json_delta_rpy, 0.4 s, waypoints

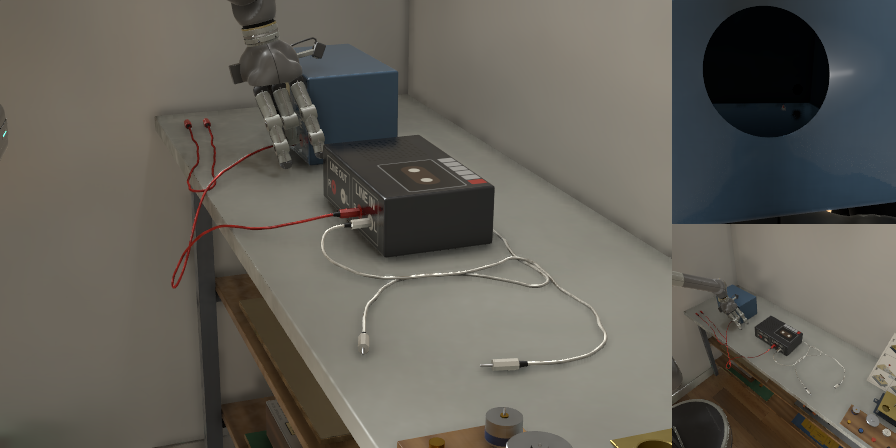R 608 225 35, 21 -7 -98, 17 -98 11, 5, tips 0 -17 158, 30 94 176, 0 12 160, -30 95 176. Base. Camera 476 -1600 571, 11 93 -35, 99 -12 -1

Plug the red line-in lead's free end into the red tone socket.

{"arm": {"position": {"x": 0.0, "y": 0.1, "z": 0.8}, "rotation": {"roll": -0.2, "pitch": 0.3, "yaw": 0.2}, "grip": 0.01, "thumb": {"thumb_x": 0.0, "thumb_y": -1.0, "thumb_z": 0.0}, "index": {"index_x": 0.0, "index_y": -0.2, "index_z": -0.1}, "middle": {"middle_x": 0.0, "middle_y": 1.0, "middle_z": 0.0}, "ring": {"ring_x": 0.0, "ring_y": 0.1, "ring_z": -0.1}}}
